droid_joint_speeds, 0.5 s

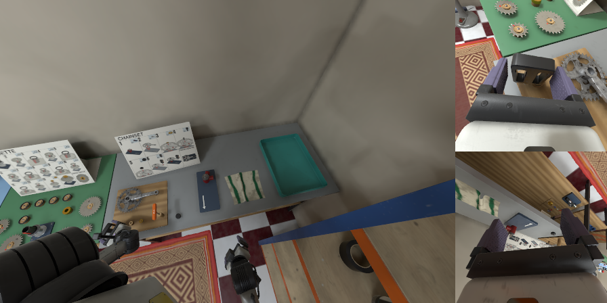R joints -11 15 -51 110 -1 -63 -42, 239 16 129, 30 36 -88, -94 -2 -33, 94. L joints -49 23 3 89 -37 -80 -41, -54 562 88, -28 87 -41, 95 31 0, 75. Torso joints 633. Base. Head 35 57. Camera 217 40 949, 44 31 -84, 58 -81 0

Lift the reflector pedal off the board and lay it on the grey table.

[0.00, 0.00, 0.00, 0.00, 0.00, 0.00, 0.00, 0.00, 0.02, 0.00, 0.00, -0.04, -0.01, 0.02, 0.01, 0.63, 0.000, 0.000, 0.000, 0.000, 0.00, 0.00]
